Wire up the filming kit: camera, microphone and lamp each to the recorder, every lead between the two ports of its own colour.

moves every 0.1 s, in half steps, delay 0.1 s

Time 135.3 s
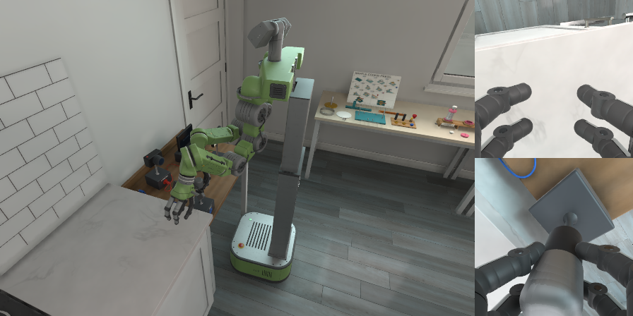C537 R451731497494596472583520551025t519486645i518527645m482521646r482487645e506687570 L443701422475591466455458421040t518528646i518472646m482472647r482528647e496691492

R502492504t499533479i500450471
R502486504i500450470
R500480512
R497470524
R494468543m500454469r500543467
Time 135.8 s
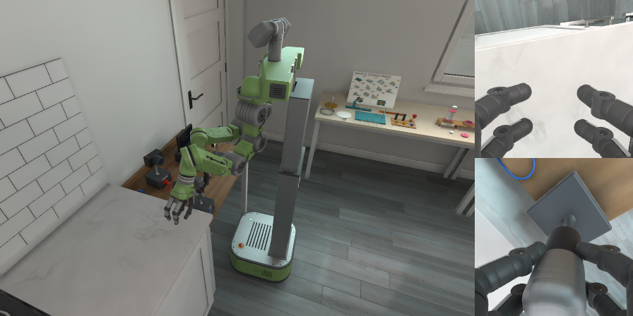C537 R451730499495596473584519551024t520487645i518527646m482521646r482489645e506687571 L443702422475591467455458421040t518528646i518472646m482472647r482528647e496691492

R489472562
R487474572
R490462576
R489464574499498502500
R490472569
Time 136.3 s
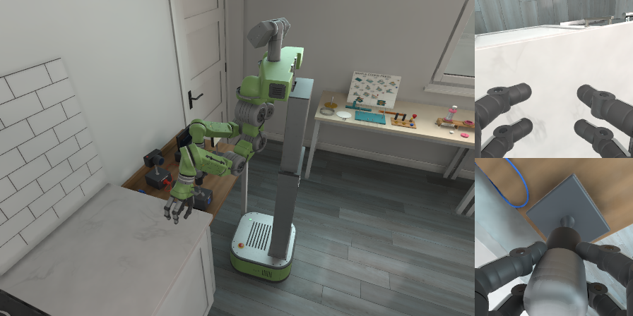C537 R448727516494596472584520551024t520487645i518527646m482521646r482489644e508691581 L442701422475591466455458421040t518528646i518472646m482472647r482528647e496690493

R490480569
R490480572
R489482574
R489482574
R491482567
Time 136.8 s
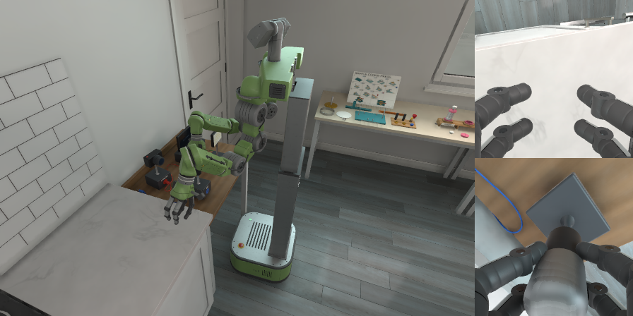C537 R444727535494596472583520552024t520488645i518527646m482521646r482489644e510693590 L443702422475591467455458421040t518528646i518472646m482472647r482528647e496690492

R493482560
R496486547
R498494534
R499502521
R501506510
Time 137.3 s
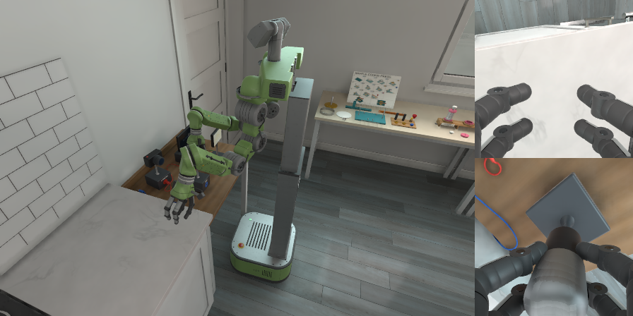C537 R442728548494596472583520552024t520488645i518527646m482521646r482489644e511694597 L443701422475591466455458421040t518528646i518472646m482472647r482528647e496690492

R504502505
R505494503
R504496505
hold
hold
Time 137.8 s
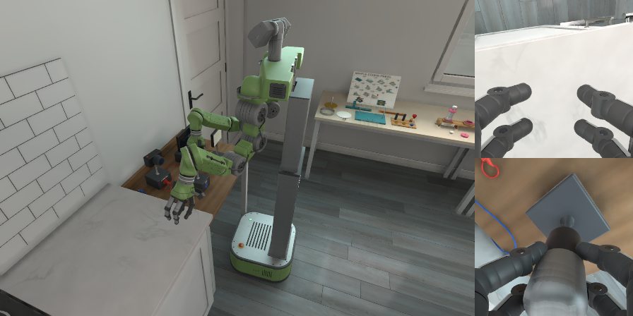C537 R442730548494596472583520552023t520488645i518527646m482521646r482489644e512695597 L443701422475591466456458421040t518528646i518472646m482472647r482528647e496690492

R502488501500500500500
R498482499503500499500
R498480499506500499500
R500480500508500498500
R503482499508500498500
R506486499507500497500
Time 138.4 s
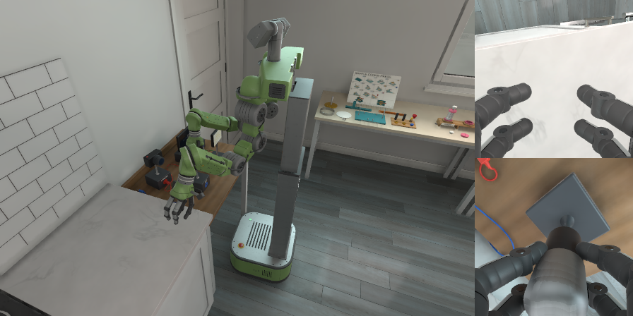C537 R441730548496597477583516553024t520488645i518527646m482521646r482489644e510693596 L442702422475591466455458421040t518528646i518472646m482472647r482528647e496691492

R506490502
R503494502
R503494502502500501500
R502492504
hold
